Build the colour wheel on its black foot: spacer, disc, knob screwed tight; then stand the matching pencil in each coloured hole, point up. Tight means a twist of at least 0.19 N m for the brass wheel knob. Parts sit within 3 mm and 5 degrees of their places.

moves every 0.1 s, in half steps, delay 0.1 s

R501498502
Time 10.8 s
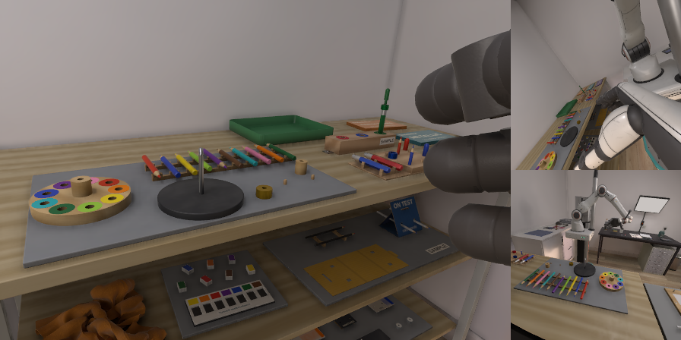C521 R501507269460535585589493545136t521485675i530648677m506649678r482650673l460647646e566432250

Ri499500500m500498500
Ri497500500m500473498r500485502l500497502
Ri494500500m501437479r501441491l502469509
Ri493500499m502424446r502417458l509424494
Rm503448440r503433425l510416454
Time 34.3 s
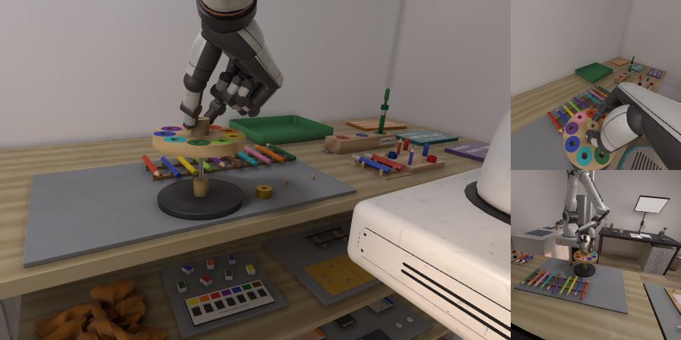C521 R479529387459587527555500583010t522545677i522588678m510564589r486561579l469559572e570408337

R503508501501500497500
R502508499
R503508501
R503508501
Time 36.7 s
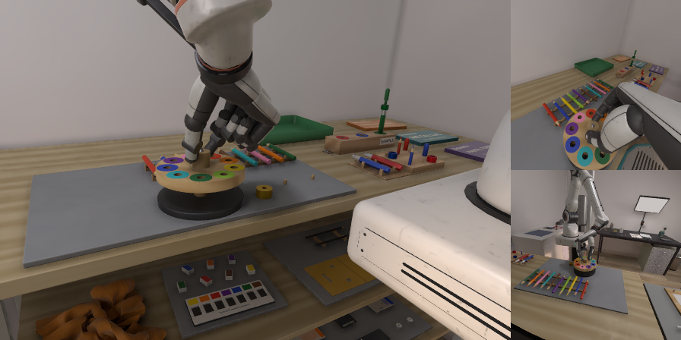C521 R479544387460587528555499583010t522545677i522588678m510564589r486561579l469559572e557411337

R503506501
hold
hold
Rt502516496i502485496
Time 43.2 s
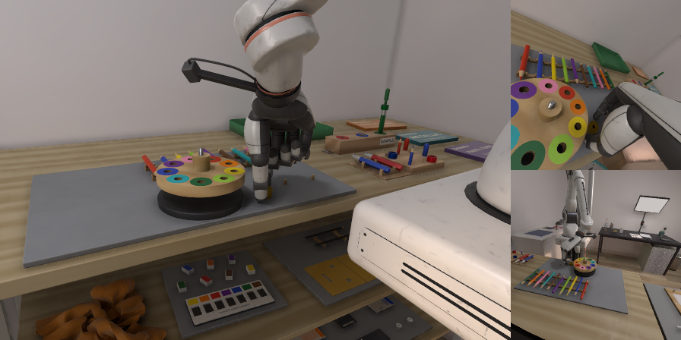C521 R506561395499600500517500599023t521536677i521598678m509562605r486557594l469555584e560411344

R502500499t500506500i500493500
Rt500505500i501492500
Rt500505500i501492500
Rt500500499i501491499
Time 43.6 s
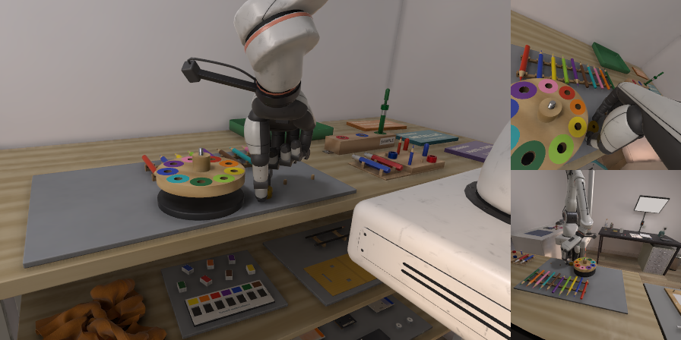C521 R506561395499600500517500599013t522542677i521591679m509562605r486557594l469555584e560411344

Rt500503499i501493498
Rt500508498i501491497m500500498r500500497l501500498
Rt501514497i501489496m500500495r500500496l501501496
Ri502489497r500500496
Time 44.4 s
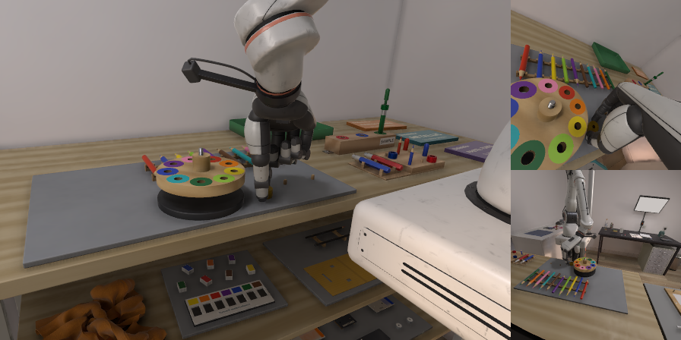C521 R506561395499600500517500599010t521543677i522588679m509563598r486558587l470557578e560411344

Rm500500496r499501496l500501497
R501498502m500500496r499501496l500501497
R501492502m500500496r499501496l500501497
R500478500
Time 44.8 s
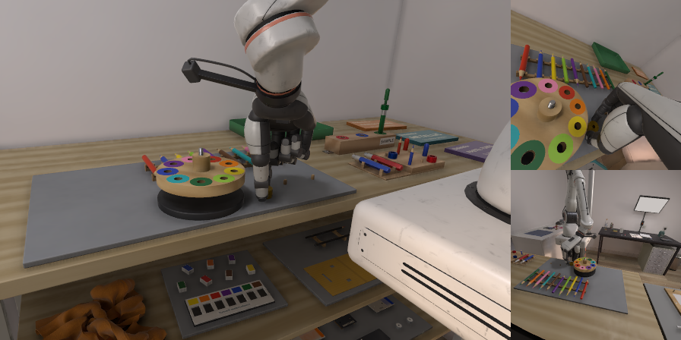C521 R506561395499600500517500599010t521544677i522588679m509563592r486559582l470559574e560411344

R497454499500498500500m500501497r500502498l500501499
R489434496500492500500
R476418495498484501500
R461414491497474499500
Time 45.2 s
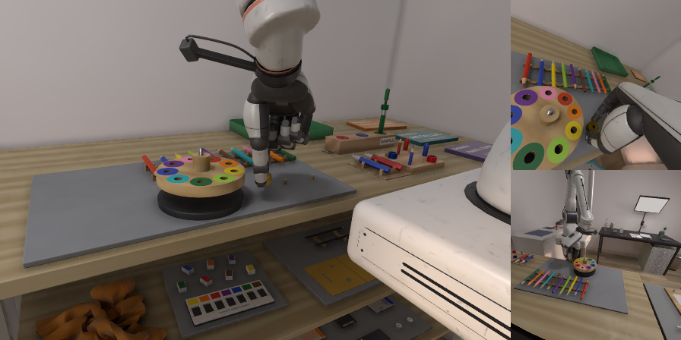C521 R504552395499600501514500599011t521544677i522588679m509564589r486560580l469560572e569409341

R444420487499462498500
R429434483500454500500
R419450481498448501500
R425468483498450501500
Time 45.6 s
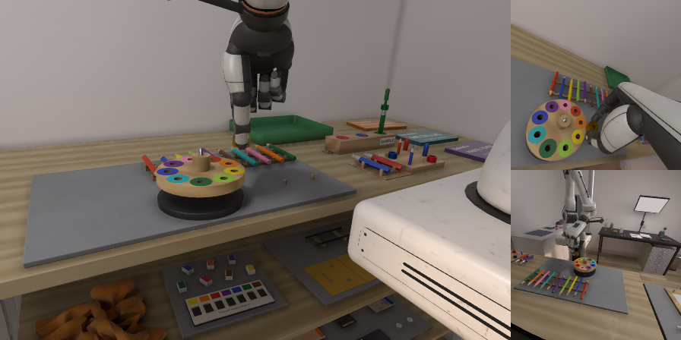C521 R492535392500600500487500599011t521544677i522588679m509564589r486560580l469560572e580407337

R437488486498458501500
R458506490499472503500
R481516495499486503500
R497516499
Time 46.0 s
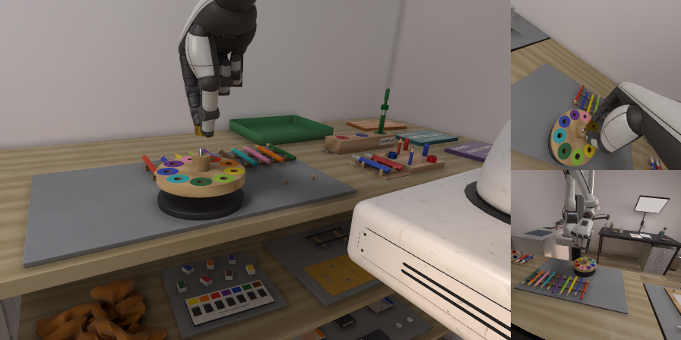C521 R478532388501600500457501590011t521544677i522588679m509564589r486560580l469560572e578407338

R503512501
R503508501
hold
hold
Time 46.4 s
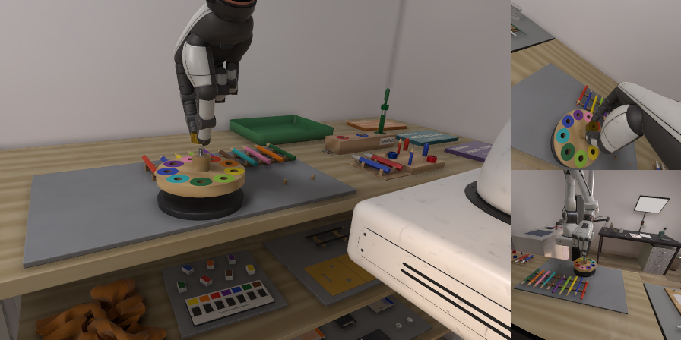C521 R477535388500600499456501590011t521544677i522588679m509564589r486560580l469560572e576408339

Rt503511497
hold
R504500500501500502500
R505504498503500503500
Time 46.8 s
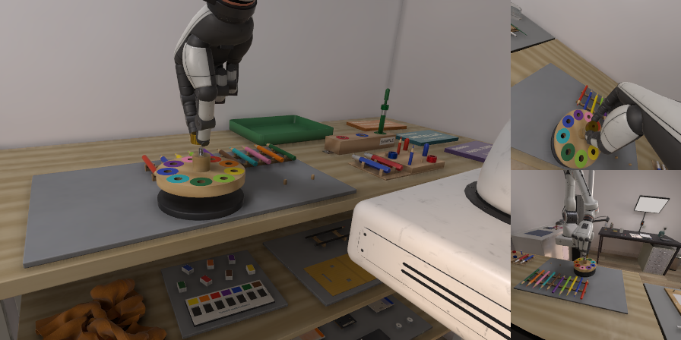C521 R477535388500600499456501590011t523544677i522588679m509564589r486560580l469560572e576408339

R505506496505500502500
R503508497
R504510498
R502510499
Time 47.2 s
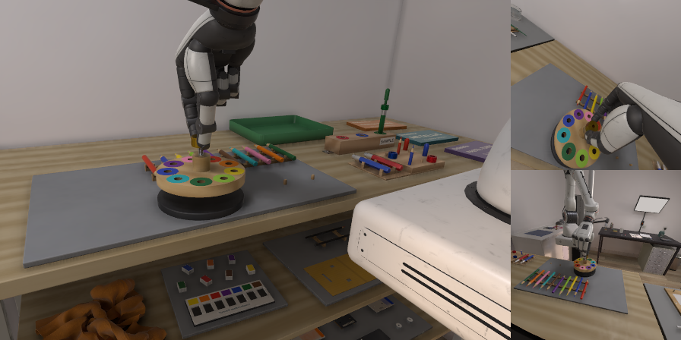C521 R478536388499600502456498590011t523544677i522588679m509564589r486560580l469560572e576408338

R502510499
R503510501
R503508501
R502498499
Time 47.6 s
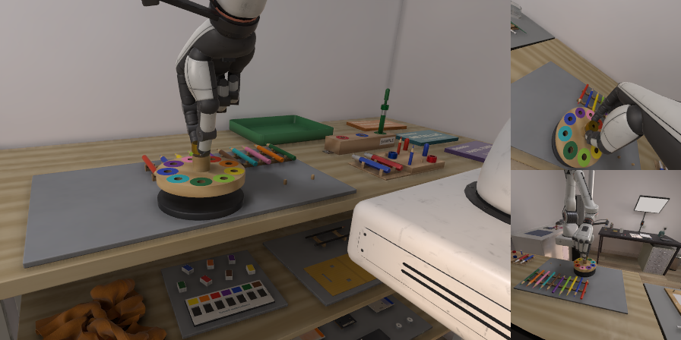C521 R478539388499600502456498590011t523544676i522588679m509564589r486560580l469560572e574408339

hold
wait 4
Rt501510498i502490498m500500501r500500501
Rt500501499i500499499m500500502r500499502l500499502
Rt500495500i500505500m500499504r500499503l500499503
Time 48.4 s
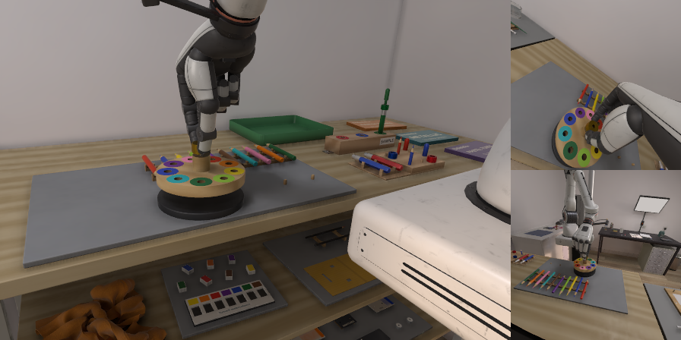C521 R478539388499600502456498590011t523544676i523588679m509564589r486560580l469560573e574408339

Rt496496500i504504500r500499503
Rt489499500i511501500m500500503r500500503l501500502
Rt483505500i515495500m500500503l501500502
Rt484509500i514492500r500500502
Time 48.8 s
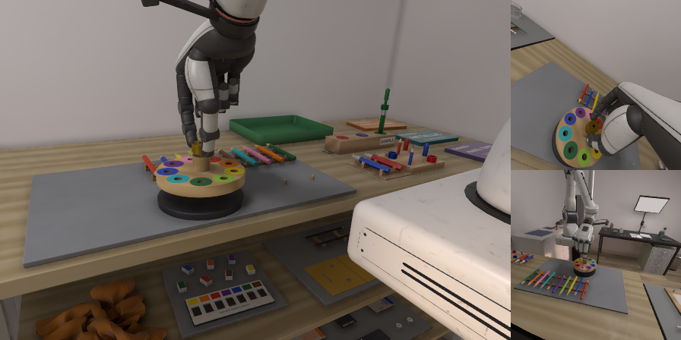C521 R478539388499600502456498590016t515540676i531591679m509563594r486559584l469559576e574408339

Rt492509500i507491500m500500502r500499502l501499502
Rt502510500i500490499m500500502
Rt508511499i495489497r500500501
Rt509511499i494490497r500500501l500500501
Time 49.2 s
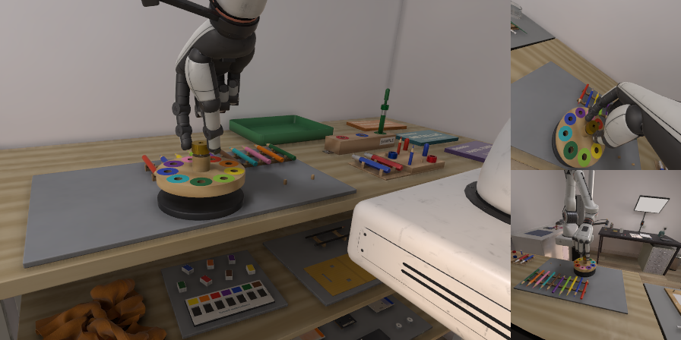C521 R478539388499600502456498590000t504550677i540580679m509563597r486559586l470558578e574408339

Rt510507499i495493498m500500501
R501498502t511506499i495494498r500500501
Rt512506498i494494497
Rt513507498i493494497
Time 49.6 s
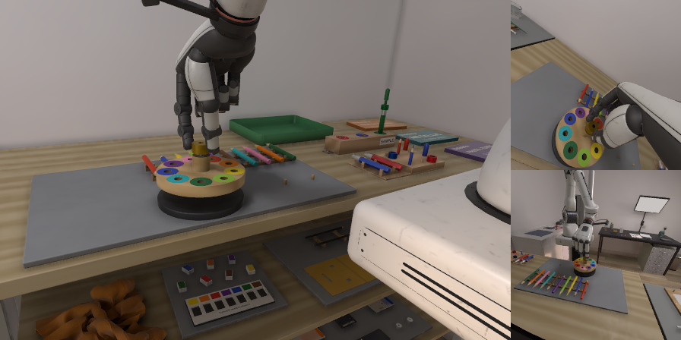C521 R478539388499600502456498590003t508548677i536582679m509563598r486559588l469558579e574408339

Rt514508497i492493496
Rt514509497i492492497m500500501
Rt513511497i492490497
Rt511513497l501500501
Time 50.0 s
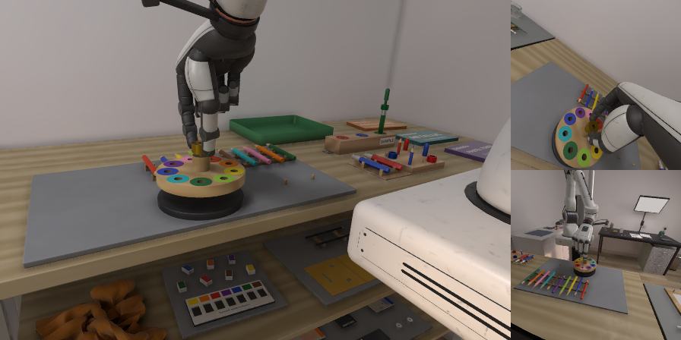C521 R478539388499600502456498590011t517543677i527587679m509563598r486559588l469558579e574408339

Rt508513497i498488497r500500501
Rt503499499i499502499
Rt502496499i499505499
R499498498500500500500t499497499i501504499
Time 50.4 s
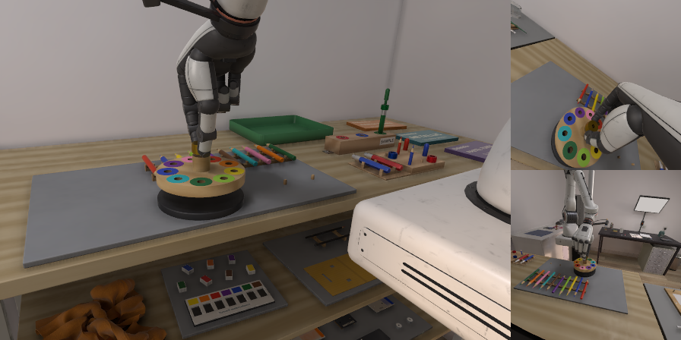C521 R478539388499600502456498590013t524542677i522589679m510563599r486559588l470558580e574408339

Rt491499500i507502500
Rt483503500i514497500
Rt481508500i517493500
Rt488510500i512491500
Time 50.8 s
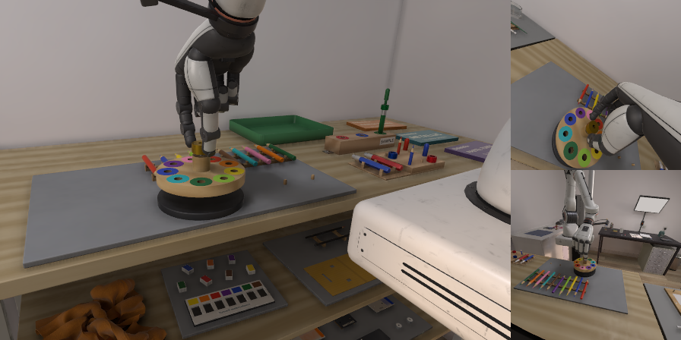C521 R478539388499600502456498590014t511541677i533590679m509563599r486559588l470558580e574408339

Rt497510500i503491500
Rt506511499i496489498
Rt509511498i493489497
Rt510508499i495493498
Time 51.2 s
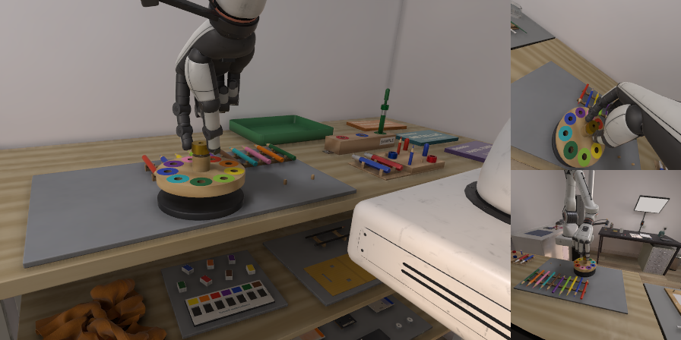C521 R478539387499600502456498590000t505551676i539579678m509563599r486559588l470558580e574408339

R501498502t510507499i495494498
Rt511507499i495494498
Rt512507498i494494497
Rt513508498i493494497
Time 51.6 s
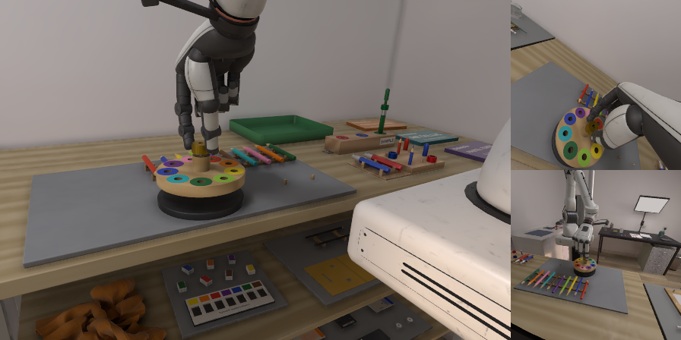C521 R478539388499600502456498590004t508548677i535582679m509563599r486559588l470558580e574408339

Rt513509497i492493497
Rt513510497i492492497
Rt512511496i494490496
Rt510512496i497489497
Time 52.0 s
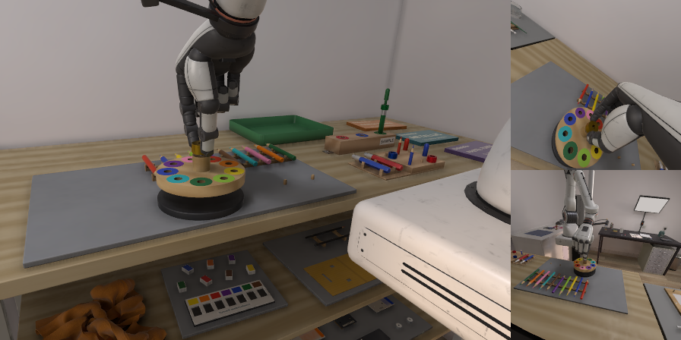C521 R478539388499600502456498590010t519543677i525587679m509563599r486559589l470558580e574408339

Rt504500499i498501500
Rt503497500i499504500
Rt501496500i499504500
Rt495498500i505503500
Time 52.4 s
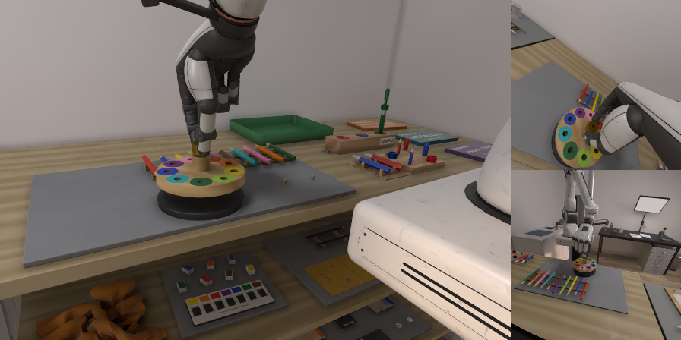C521 R478539388499600502456498590015t525540677i521591679m510563599r486559589l470558580e574408339

Rt486501500i512499500
R503500501t481506500i517494500
Rt484509500i515492500
Rt494510499i507491499
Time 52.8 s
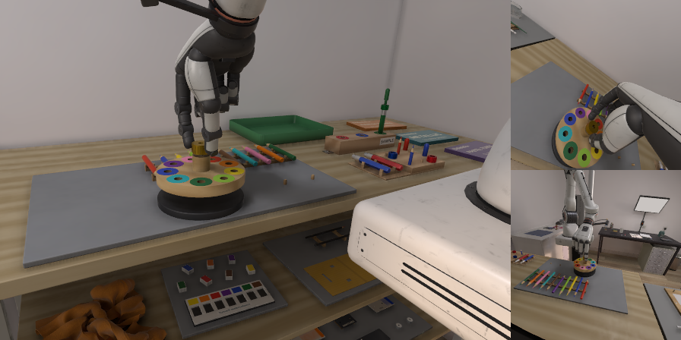C521 R478539388499600502456498590011t507543677i537588680m509563599r486559589l470558580e574408339

Rt503511499i499490498
Rt508511499i494489497
Rt510508500i494492498
hold
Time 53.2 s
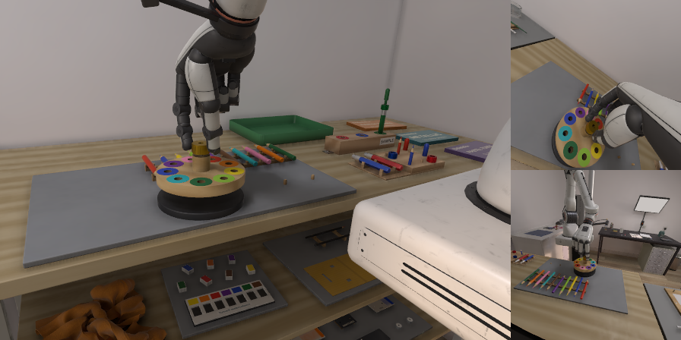C521 R478539388499600502456498590000t505550677i539580679m509563599r486559588l470558580e574408339

Rt511507499i495494498
Rt512507498i494494497
Rt513507497i492494496
Rt514509497i492493497
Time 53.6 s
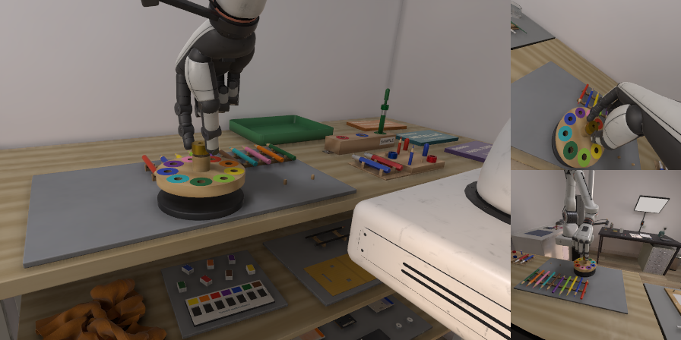C521 R478539388499600502456498590006t509546677i535584679m509563599r486559588l470558580e574408339

Rt514510497i492491497
Rt512512497i493490497
Rt510513497
Rt504501499i497500500
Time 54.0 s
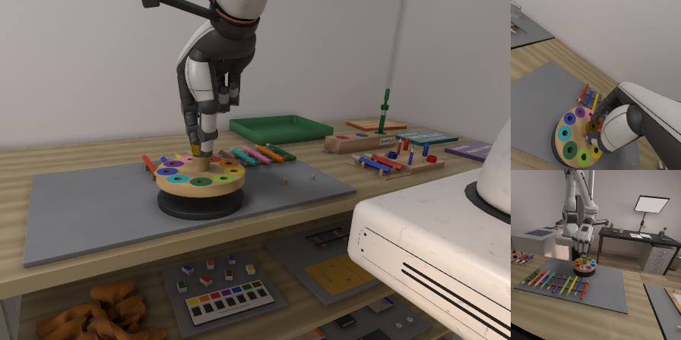C521 R478539388499600502456498590011t521543677i523588679m509563599r486559589l470558580e574408339

Rt503498499i499503500
Rt502496499i499505500
Rt498497500i501504500
Rt490500500i509501500
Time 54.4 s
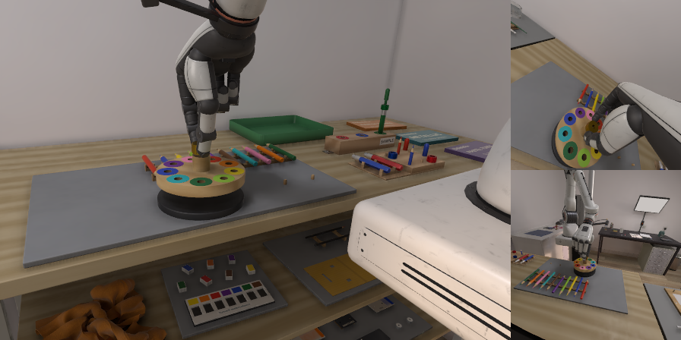C521 R478539388499600502456498590017t524540676i522592679m510563599r486559588l470558580e574408339

Rt482504500i516496500
Rt482509500i517492500
Rt489509499i510491499
Rt499510499i501490498
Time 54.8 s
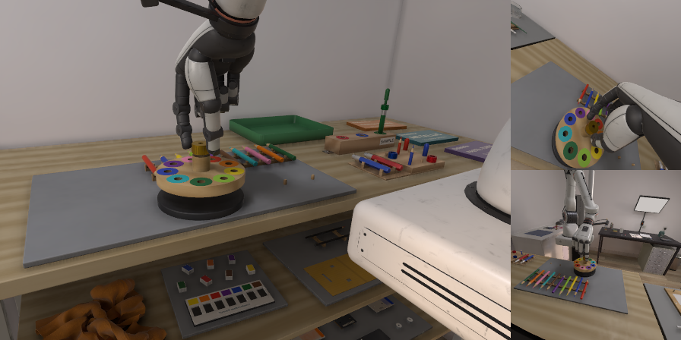C521 R478539388499600502456498590006t503547676i541585679m509563599r486559589l470558580e574408339

Rt507511499i495489497
Rt509511499i494489497
Rt510507500i496494499
Rt510507499i495494498
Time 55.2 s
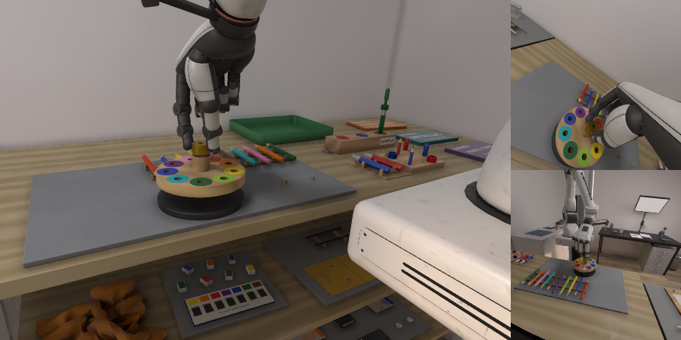C521 R478539388499600502456498590000t505550677i538579679m509563599r486559589l470558580e574408339

Rt511506499i494495498
Rt512507498i493495497
Rt514507498i493494497
Rt514509497i492493497
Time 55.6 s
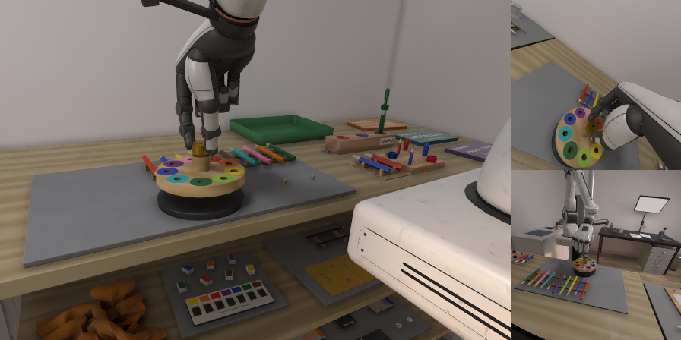C521 R478539388499600502456498590007t512546677i532585679m509563599r486559589l470558580e574408339

Rt514510497i493491497
Rt512512497i494490497
Rt510513496
Rt505500499i498502500
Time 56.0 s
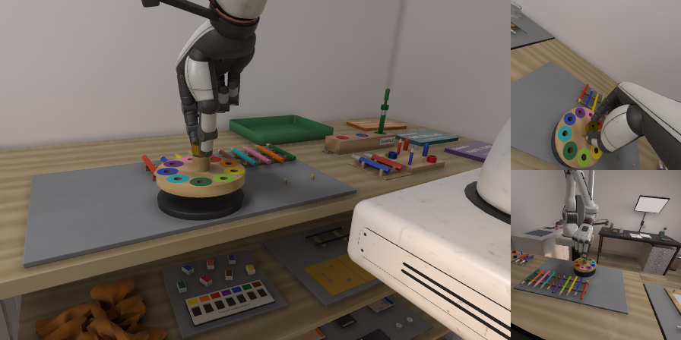C521 R478539388499600502456498590011t521543677i522588679m509563599r486559589l470558580e574408339

Rt503497499i499504500
Rt501497500i500504500
R502500499t493498500i506502500
Rt485502500i514498500
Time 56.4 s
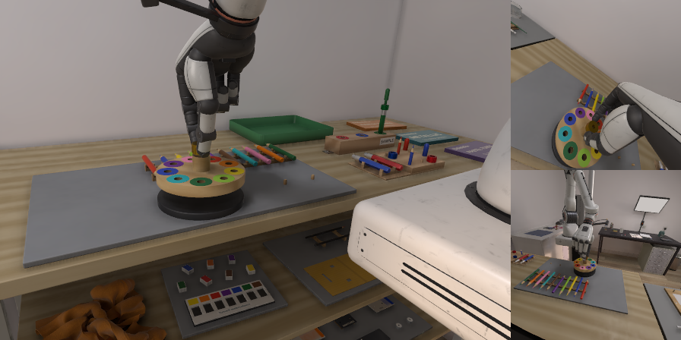C521 R478539388499600502456498590016t524540677i522591679m510563599r486559588l470558580e574408339

Rt481507500i518494500
Rt486509500i513491500
Rt495510500i504491499
Rt504511499i497490498
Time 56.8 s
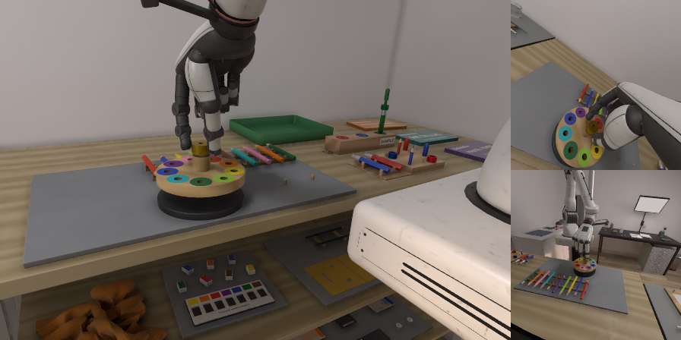C521 R478539388499600502456498590005t504547677i541584680m509563599r486559589l470558580e574408339

Rt509511499i494489497
Rt510508499i495492498
Rt510507499i495493498
Rt511507498i494493497
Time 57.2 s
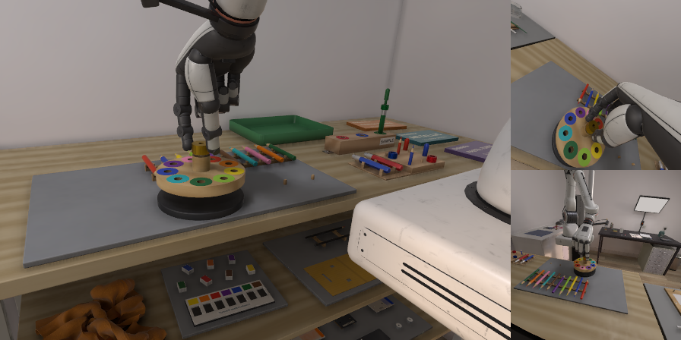C521 R478539387499600502456498590001t506550677i538581679m509563599r486559588l470558580e574408339

Rt512507498i493493497
Rt513508497i492493496
Rt514509497i492492496
Rt513511496i493491496
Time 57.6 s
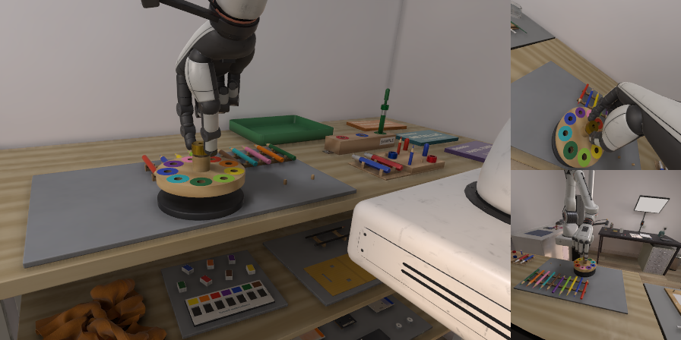C521 R478539388499600502456498590009t513544677i531586679m509563599r486559588l470558580e574408339

Rt511512497i494490497
Rt509512497
Rt504500500i497501500
Rt502497500i498503500
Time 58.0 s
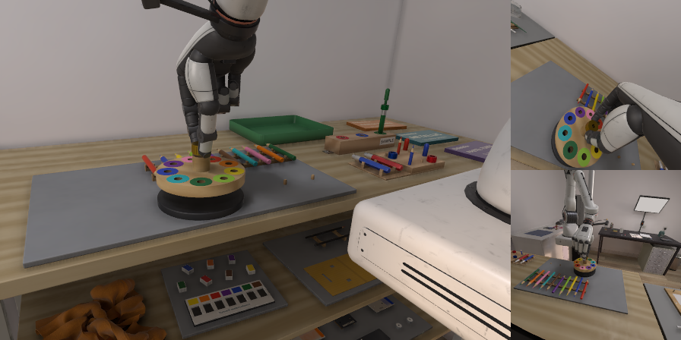C521 R478539388499600502456498590011t524543677i522588679m509563599r486559588l470558580e573408339

Rt501496500i499504500
Rt496497500i503503500
Rt488500500i511500500
R503500501t482505500i517495500
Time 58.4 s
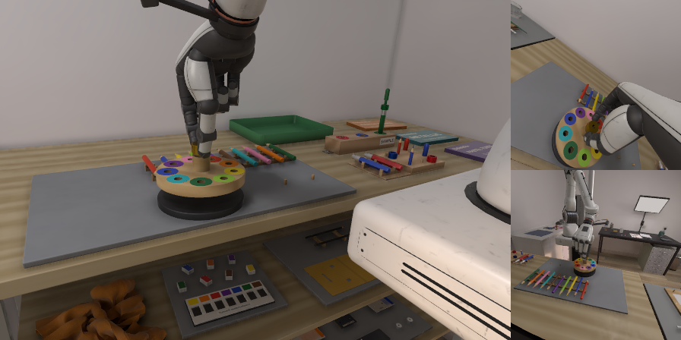C521 R478539388499600502456498590017t521540677i524592679m510563599r486559589l470558580e574408339

Rt483509499i516492499
Rt491509499i508492499
Rt501510499i499491499
Rt508511499i495489498
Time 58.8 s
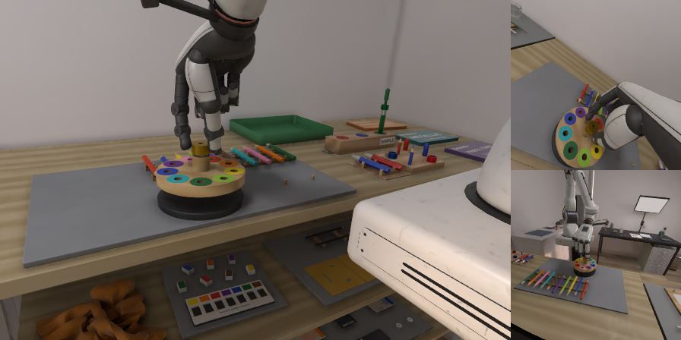C521 R478539388499600502456498590003t503549676i541583679m509563599r486559589l470558580e573408339

Rt509511499i494489498
Rt510507500i496493498
Rt510506499i495494497
Rt512506499i494495497
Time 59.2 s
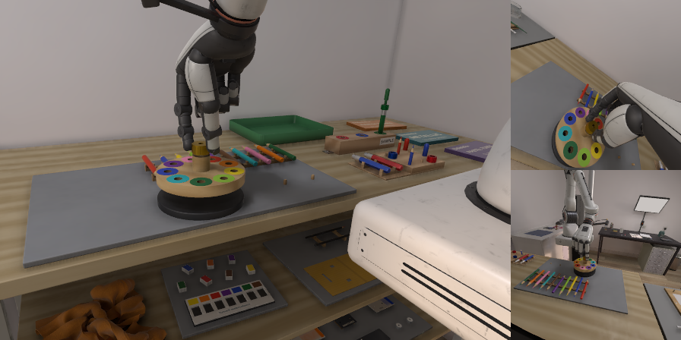C521 R478539388499600502456498590000t506550677i538580679m509563599r486559588l470558580e574408339

Rt513506498i493494497
Rt514507497i492494497
Rt514508497i492492497
Rt513510497i492491497
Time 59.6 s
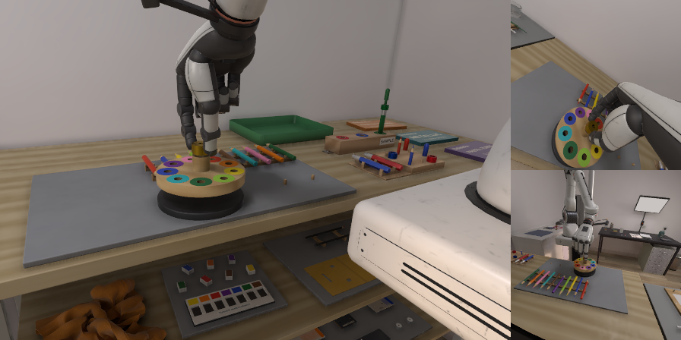C521 R478539388499600502456498590009t515544677i528586679m509563599r486559589l470558580e573408339

Rt512512497
hold
Rt504499500i498502500
Rt503496499i499504499
